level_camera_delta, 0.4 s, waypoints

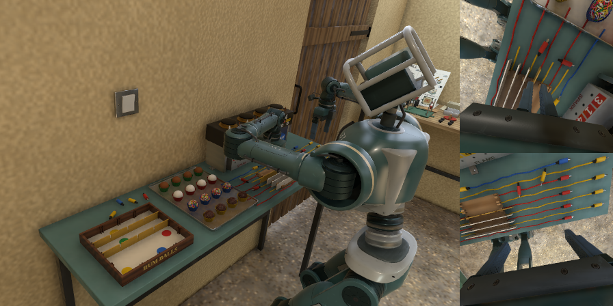R 444 554 1365, 1 100 0, 67 -1 74, 110. L 213 653 1213, 0 100 0, -86 0 51, 14. Base. Camera 731, 4 45 89, 100 -10 0

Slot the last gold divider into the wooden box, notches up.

R500500500 L525512525500522500500 B500500500
